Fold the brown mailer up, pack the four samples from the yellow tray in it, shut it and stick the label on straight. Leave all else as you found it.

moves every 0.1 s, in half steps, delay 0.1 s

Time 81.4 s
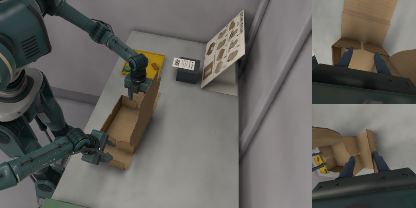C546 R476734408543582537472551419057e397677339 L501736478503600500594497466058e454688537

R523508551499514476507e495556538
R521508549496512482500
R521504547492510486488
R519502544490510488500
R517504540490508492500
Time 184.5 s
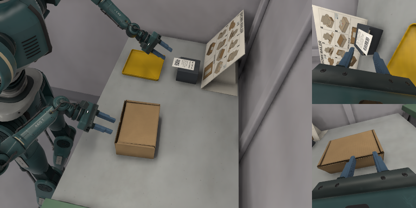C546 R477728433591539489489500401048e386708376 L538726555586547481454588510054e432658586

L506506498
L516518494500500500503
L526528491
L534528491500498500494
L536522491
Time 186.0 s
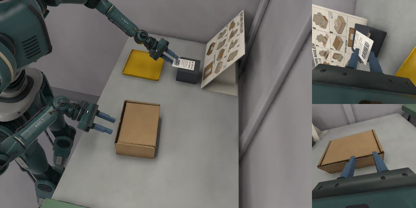C546 R477728433592539489489500401048e386708376 L548732552586547481454588510019e440666578

hold
hold
hold
hold
L510486498
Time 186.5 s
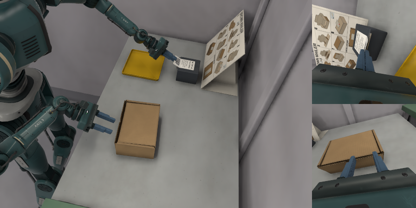C546 R477728433592539489489500401048e386708376 L548731552587547481455589510000e439666579

L514462496
L522436493
R500500500 L526428493
L514426498
L502430500
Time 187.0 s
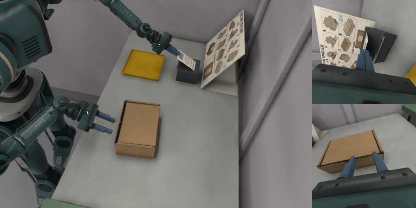C546 R477729433591539489489500401048e386708376 L552718551586547482454588510000e444651581

L498456502
hold
L500500500
hold
hold
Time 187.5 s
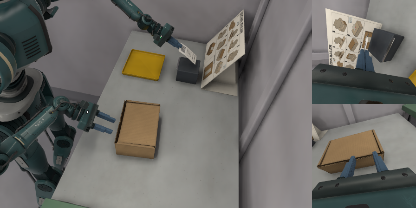C546 R477729434591539489489500401048e386708376 L552710551586547482454588510000e444645582

R502500500492486508497 L487496472500498498500
R508498498484472518490 L473492445
R520494487477462529500e556468439 L460494417500498500500
R532492483471454535494e580454428 L451498401500496500500e518486490
R543490477467448537500 L447504391e526494481
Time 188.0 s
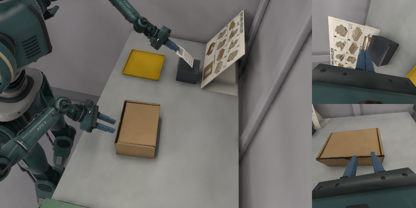C546 R480728432585553503513486402034e397702364 L545709538587546483454589509000e446643581

R551488473467448537494 L447504391500498500500e531502475
R557484469469448537500 L445508391500498502500
R561484466469448539494 L447506391500498500500
R565482462467448539500 L445506389500498500500
R565482464467448539493 L445504389500496500500e550526439
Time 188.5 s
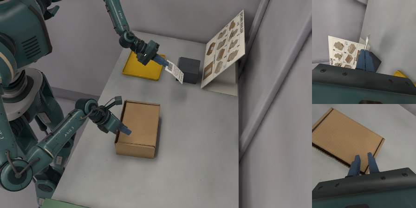C546 R495724423556582516563471428019e423682353 L530710508587547486454588508000e456646572

R563484466469448539500 L445504389e554524427
R559486468469448537496 L447504389500498500500e552528417
R549488473469448535500 L447504389498498500500e546534411
R541488479471452533494 L445504389498496500500e540538405
R530492483479466525500 L447504393e531538397
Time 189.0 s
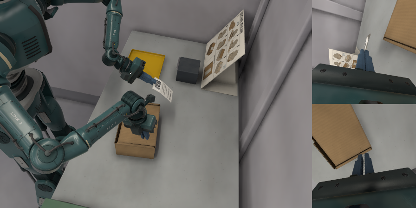C546 R511720414517598506596485475002e446668364 L516711477588547488454589506000e469655549

R522494487486480514500 L447504391500498500500e523538393
R510498492494490506500 L447504393500498500500e513538390
L449506399500498500500e503536394
R500500500 L458510413500498500500e498528408
L468512437e492524432
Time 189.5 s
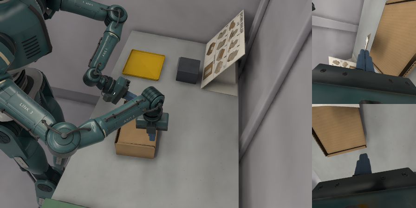C546 R515719412507600499599493490000e450665368 L502713448588546490454589505000e472664520

L483508466
L494502490
L500500500
hold
L500502500
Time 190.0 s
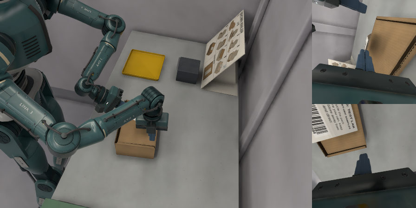C546 R515719412507600499599493489000e450665368 L498714442588546490454589505000e471666515

L496514500
R500500504 L490528498
R499502520 L484536498
R497502540 L482542500
R495504558 L482546502
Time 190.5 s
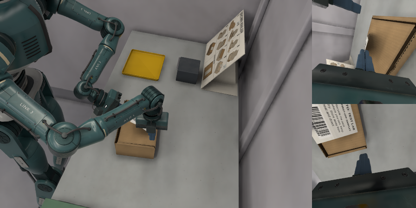C546 R515719415507600499599493489000e451666371 L496721442588546490454589505000e469671514

R496504568 L482546502500500502500
R494506572 L486542502e490518490
R494510572 L492534500
R494524564 L496520500
R493538550
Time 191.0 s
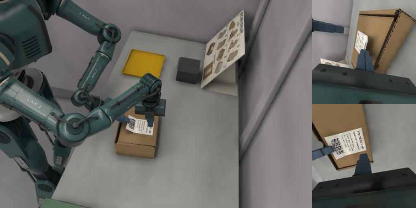C546 R513721433507600499599493490000e455668383 L493731442588547490454588505000e466676512

R495546528
R496546510
R498538500
R498530500
R500522500
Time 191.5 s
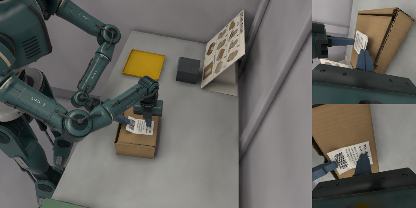C546 R512733438507600499599493490000e454673387 L493732442588546490454589505000e466676512

R502514500
R500508498
R500508498
hold
hold
L498500500500500502514
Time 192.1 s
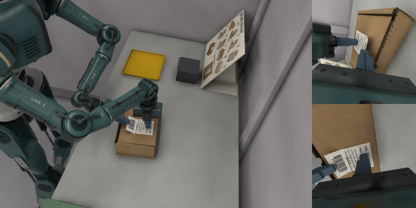C546 R512735439507600499599493490000e454673387 L493732442588546490454589506000e466676512

L498498500500500502509
L498496500
L494494500
L472484503
L454472509
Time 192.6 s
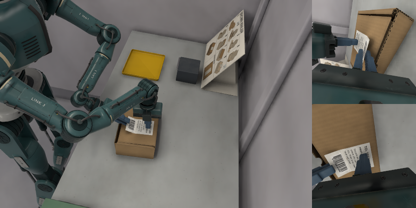C546 R512735439507600499599493490000e454673387 L490730442588547490453588506008e466676512

L465472521
R498506498 L483478534500498500505
R488492500 L497478548e511482540
R476480501 L503476558500500498516e513474550
R462484503 L508476562e512474560
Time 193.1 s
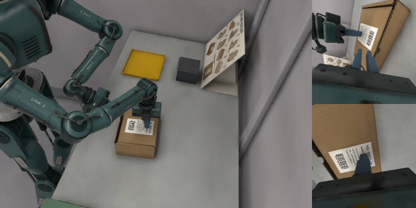C546 R510733439507600499599493490000e453673385 L485723453588547490454588505022e468672521

R456502505 L510476566500500500519e510472564
R470518503 L512476564e506470564
R490524500 L510478560500500500514e502470560
R500516500 L507480554e499472552
R498506502 L507484542
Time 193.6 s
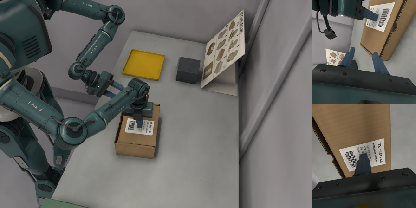C546 R504735439508600499599492489000e451676382 L487716470588547490454588505050e470664538

R486492502 L507492524
R470480505500500502500
R458484505
R454500503
R472518501
